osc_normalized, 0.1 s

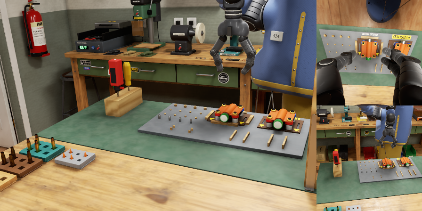R 523 2 201, 0 0 -100, -38 92 0, 71, tips 0 -47 177, 15 46 178, -15 46 178. Camera 1516 794 515, -59 -74 -34, -77 64 -6

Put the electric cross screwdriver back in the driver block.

done
